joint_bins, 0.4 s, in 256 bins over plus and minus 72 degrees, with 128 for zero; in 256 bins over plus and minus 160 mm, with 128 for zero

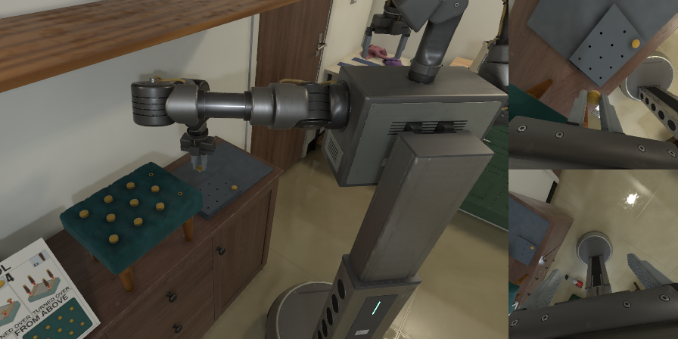R joints 159 8 -123 113 -40 55 -160, 381 -70 581, 0 0 -100, 0 -100 0, 110. L joints 47 95 -66 123 -72 -7 100, 277 547 214, 0 0 -100, -31 -95 0, 22. Torso joints 877. Base. Camera -652 525 970, 76 -14 -64, -14 -99 6

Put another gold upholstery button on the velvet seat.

128 128 128 128 128 128 128 255 128 145 133 115 128 145 103 0 128 128 128 128
